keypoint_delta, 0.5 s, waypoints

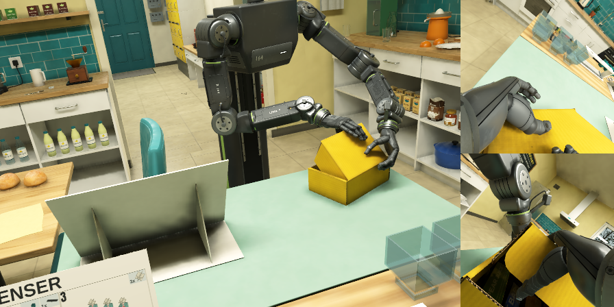R 355 500 1181, 37 84 -40, 57 -54 -61, 81, tips 13 -10 104, 18 89 104, 4 90 105, -11 90 102, -24 88 86. L 398 526 1093, -85 37 -38, -53 -50 68, 45, tips 12 -10 104, 17 -68 105, 4 -68 105, -11 -68 102, -23 -70 92. Base. Camera 636, -4 39 92, 99 11 0

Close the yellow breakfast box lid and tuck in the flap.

R505485495491502509495510506t500500500i500500500m500500500r500500500l500500500 L500500500497498503502502497t499501500i500501500m500500500r500500500l500499500 B500500500
